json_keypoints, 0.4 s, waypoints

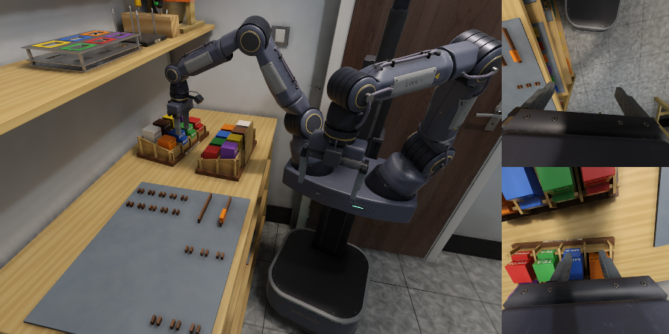R 191 -652 136, 0 -2 -100, 99 10 0, 48. L 445 -33 267, 0 0 -100, 0 100 0, 110. Base. Camera 981 15 655, -75 -34 -57, -44 90 5
{"right": {"points": [190.4, -649.4, 256.5, 156.8, -655.1, 136.5, 224.5, -648.0, 136.5]}, "left": {"points": [445.0, -33.5, 387.1, 444.7, 31.7, 267.2, 444.7, -98.3, 267.0]}, "base": [0.0, 0.0, 0.000]}

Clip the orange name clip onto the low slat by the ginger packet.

{"right": {"points": [293.4, -533.2, 275.8, 259.2, -549.1, 156.3, 330.4, -537.5, 156.1]}, "left": {"points": [445.0, -33.6, 387.1, 444.8, 31.6, 267.2, 444.8, -98.4, 267.1]}}
